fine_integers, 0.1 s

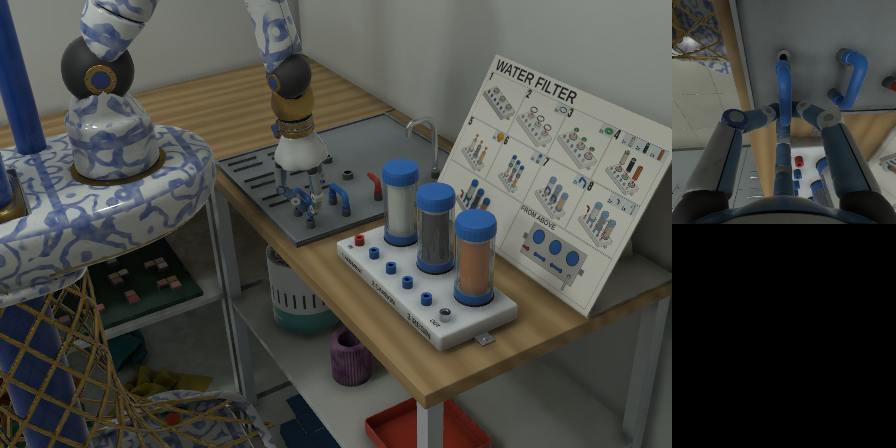R 354 -114 57, 7 1 -100, 88 -47 5, 6, tips 0 -9 145, 9 4 147, -12 6 146. Base. Camera -135 -1278 782, 36 77 -52, 89 -45 -6
35442,-11350,5737,26711,16012,946,615,0,-928,14541,939,429,14662,-1225,595,14599,0,0,0

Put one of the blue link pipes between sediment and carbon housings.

35623,-15103,6667,26718,15998,919,0,0,87,13970,-787,-501,13600,543,-178,13608,-1,-3,0
